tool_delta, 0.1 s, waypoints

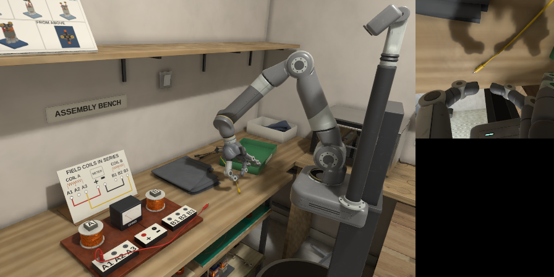R 184 666 1251, 32 94 -13, 65 -12 75, 20, tips 0 -23 158, 30 122 159, 0 20 160, -30 125 157. Base. Camera 743, 2 36 93, 100 -5 0

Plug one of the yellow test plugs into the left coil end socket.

R504500509513494531501t500500500i500504496m500500500r500500500 B500500500
